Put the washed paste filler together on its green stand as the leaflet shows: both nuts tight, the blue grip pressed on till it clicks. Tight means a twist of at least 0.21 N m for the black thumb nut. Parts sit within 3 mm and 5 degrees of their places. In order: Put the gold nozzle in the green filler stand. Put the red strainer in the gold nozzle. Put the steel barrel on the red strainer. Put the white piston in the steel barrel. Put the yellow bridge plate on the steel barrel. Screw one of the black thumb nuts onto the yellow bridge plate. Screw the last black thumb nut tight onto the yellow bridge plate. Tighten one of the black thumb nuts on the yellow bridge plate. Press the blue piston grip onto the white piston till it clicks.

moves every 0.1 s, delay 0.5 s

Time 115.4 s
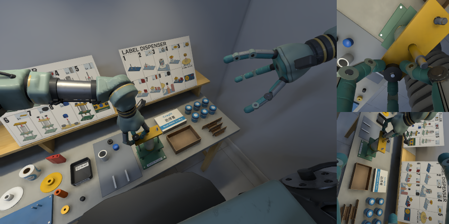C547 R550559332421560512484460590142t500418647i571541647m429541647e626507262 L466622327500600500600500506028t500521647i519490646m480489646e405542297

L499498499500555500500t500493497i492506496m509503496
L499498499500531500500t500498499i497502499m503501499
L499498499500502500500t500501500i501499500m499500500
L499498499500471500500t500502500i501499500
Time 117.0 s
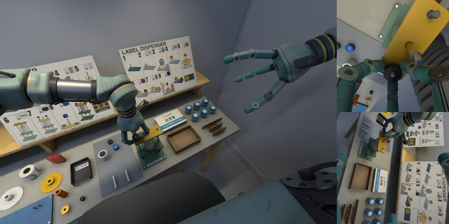C547 R550559332421560512484460590142t500418647i571541647m429541647e626507262 L466622327500600500600500504029t500521647i519489647m480488647e405542297

L499498499500555500500t500496499i495504498m506502498
L499498499500534500500t500498499i498501499m502501499
L499498499500511500500t500501500i500499500m499500500
L499498498500497500500i501499500m499499500
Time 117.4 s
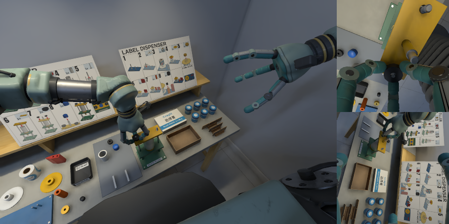C547 R550559332421560512484460590142t500418647i571541647m429541647e626507262 L466622327500600500597500476025t500520646i517490646m481490646e405541297

hold
hold
hold
Lt500502500i502499500m498499500
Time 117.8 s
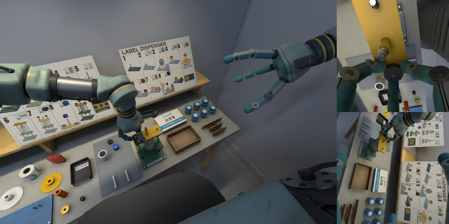C547 R550559332421560512484460590142t500418647i571541647m429541647e626507262 L466622327500600500570500428026t500521646i517490646m480490646e406538297

Lt500502499m499499500
hold
Lt500502500i502499500m499499500
L500497499i502499500
L500486499i502499500
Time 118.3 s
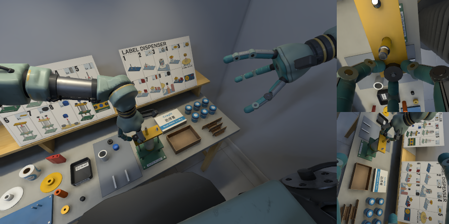C547 R550559332421560512484460590142t500418647i571541647m429541647e626507262 L466622327500600500573500431029t500522646i518489646m480489646e406538297

L498474499502500500500t500501501m499499501
L493467498507502500500
L487468496514504501500t500503500i503499500m497498500
L477477498519505502500t500503500
L469487500521506502500
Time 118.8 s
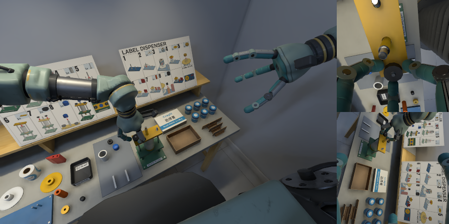C547 R550559332421560512484460590142t500418647i571541647m429541647e626507262 L466622327500600500573500431034t500525646i521487646m478488646e406538297

L463496504521506502500m499499500
L462500508521506502500
L461502512521506503500
L460503515521507504500
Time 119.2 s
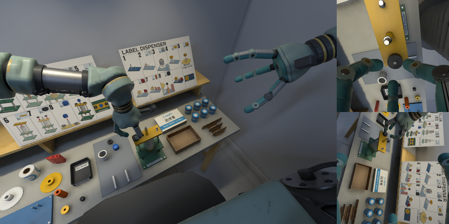C547 R550559331421560512484460590142t500418647i571541647m429541647e626507261 L464613327500600507571505430037t500526647i522487646m477487647e403531293

L458505517521507505500
L455508520521508506500
L453515524518508506500
L453523527514508507500
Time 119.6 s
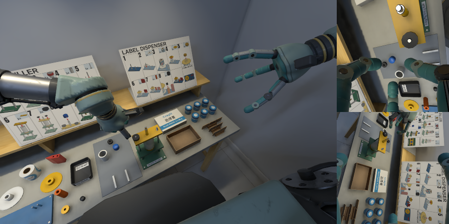C547 R550559332421560512484460590142t500418647i571541647m429541647e626507262 L453610329499595532566524429041t500529647i525486646m475486646e393528286

L457534527504508507500
L463542524493509506500
L472546520485509505500
L480546516481508504500e515514520
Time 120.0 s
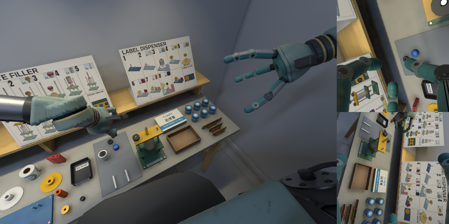C547 R550559332421560512484460590142t500418647i571541647m429541647e626507262 L439612336498584554558545432041t500529647i525486646m475486646e382532277

L487544511480507503500e517520522
L491542508479507503500e517527521
L494540505479507502500e521530524
L496539503479507501500
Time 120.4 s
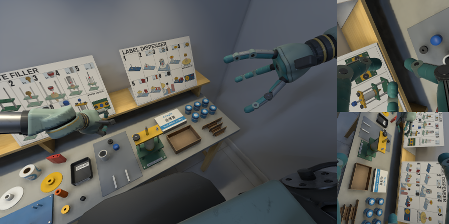C547 R550559332421560512484460590142t500418647i571541647m429541647e626507262 L424622346497580561547554431041t500529647i525486646m475486646e377540274

L497537502479506500500
L498536502479506500500
L500532502480506500500
L501527501483506500500
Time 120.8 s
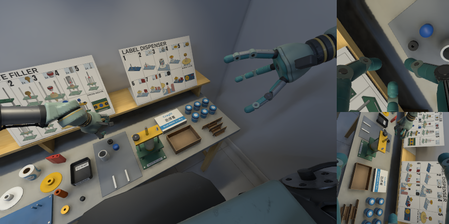C547 R550558332421560512484460590142t500418647i571541647m429541647e626507262 L418638350498591541538538416041t500529647i525486646m475486646e381546280

L501517500489504499500
hold
hold
hold
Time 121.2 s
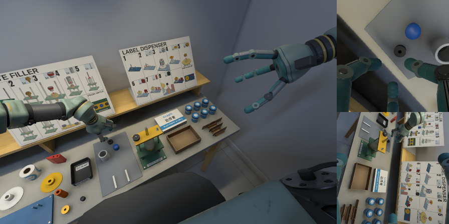C547 R550559332421560512484460590142t500418647i571541647m429541647e626507262 L416653351499599516531515406041t500529647i525486646m475486646e390556288

hold
L499507498500500501500
L499515497
L500523497
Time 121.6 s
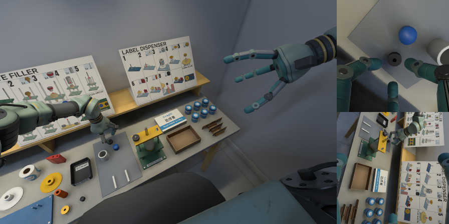C547 R550559331421560512484460590142t500418647i571541647m429541647e626507261 L417660351501600500526500403041t500529647i525486646m475486646e398564293

L499523497t500496500i497501500m503502500
L500520497501501500500t500497499i497501499m503502499
L499514498t500493498i492505497m508505497
L500507498t500499500i500501500m501500500
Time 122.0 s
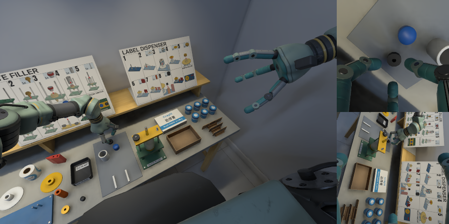C547 R550559332421560512484460590142t500418647i571541647m429541647e626507262 L417661351501600500526500403041t500529647i525486646m475486646e399564294

L500503499t500496499i495503499m505503499
L500500498t500501501i502499502m498499502
Lt500498500i498501500m502501500
Lt500499501i500500501m500500501
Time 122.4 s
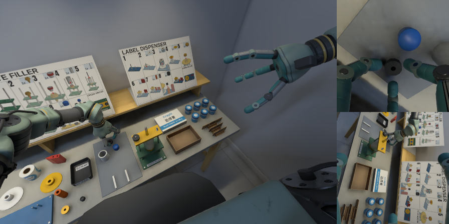C547 R550559332421560512484460590142t500418647i571541647m429541647e626507261 L417669351500600500526500403037t500526646i523486646m477487646e401571294

Lt500497501i497501501m503502501
L499494498t500497501
L500490498t500495500i497502500m504502500
L500484499t500497498i497502498m504502498
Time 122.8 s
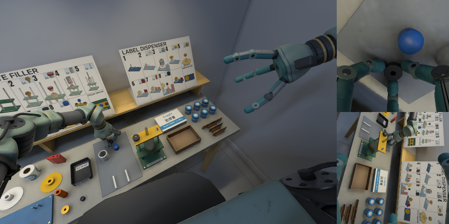C547 R550559331421560512484460590142t500418647i571541647m429541647e626507262 L417671351500600500525500403029t500523645i519489645m481489645e402572294

L500481499t500493496i490506495m510506495
L499484499t500488494i484509491m516509491
Lm516509491
Lt500488495
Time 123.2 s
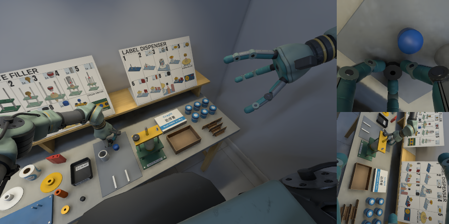C547 R550559332421560512484460590142t500418647i571541647m429541647e626507262 L416671351500600500525500403027t500521647i519489647m481489647e401572294

Lm515509492
hold
L500496499500498500500
L501486498500493500500
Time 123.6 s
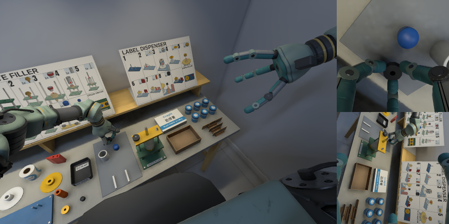C547 R550559332421560512484460590142t500418647i571541647m429541647e626507262 L417665351500600500525501403024t500520646i517490646m483490646e400568293

L501473498500486500500
L501463497500480500500
L502458496500478500500
L504457494500477500500
L506457493500477500500
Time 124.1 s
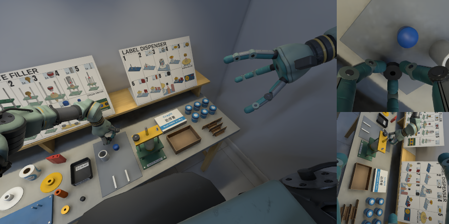C547 R550559332421560512484460590142t500418647i571541647m429541647e626507262 L417665351500600500526500404024t500520646i517490646m483490646e399568293

L507458492500476500500
L509458492500476500500
L511459490500476500500
L513460488500477500500
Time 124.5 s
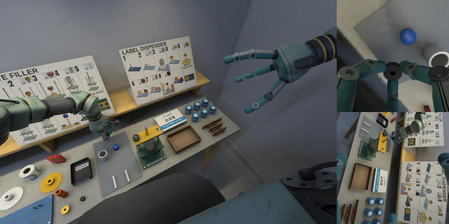C547 R550559331421560512484460590142t500418647i571541647m429541647e626507261 L417653350500600500547500412024t500520646i517490646m483490646e397559293

L516462486500477499500
L518463486500477499500
L520465485500476499500
L522467484499476500500
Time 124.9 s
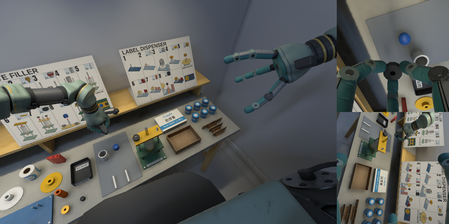C547 R550559332421560512484460590142t500418647i571541647m429541647e626507262 L420639348499600501570501429024t500520646i517490646m483490646e394548291

L525470482499476500500
L527472481500476500500e509477499
L529474481500477500500
L531476481500477500500
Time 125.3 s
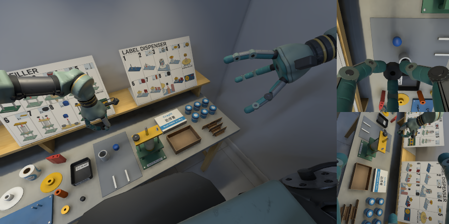C547 R550559332421560512484460590142t500418647i571541647m429541647e626507262 L426626344500600501587501451024t500520646i517490646m483490646e393539288

L533479481500477499500
L534482481500476499500
L535484482500476500500
L536486483500476500500
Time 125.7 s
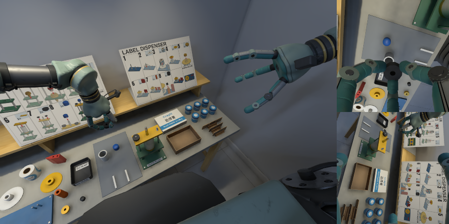C547 R550559332421560512484460590142t500418647i571541647m429541647e626507262 L435616338499600501598501478024t500520646i517490646m483490646e394530287

L538488485500476500500
L539490487500477499500
L540492489500477499500
L540492491500477499500
